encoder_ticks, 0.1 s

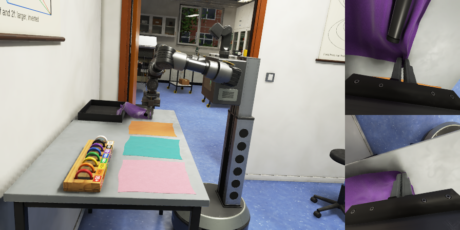R joints 105 16 -119 107 -63 7 92, 489 -134 16, 0 0 -100, -100 5 0, 2. L joints 103 9 -116 101 -65 8 88, 495 85 16, 0 0 -100, -100 5 0, 7. Torso joints 689. Base. Camera 547 1766 464, -11 -96 -25, -99 9 9
3239,2229,697,3264,1334,2124,3093,2,3218,2156,731,3198,1313,2139,3046,7,689,0,0,2048

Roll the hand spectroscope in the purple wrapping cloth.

3239,2238,704,3310,1332,2104,3127,0,3216,2166,740,3239,1309,2126,3077,4,689,0,0,2048
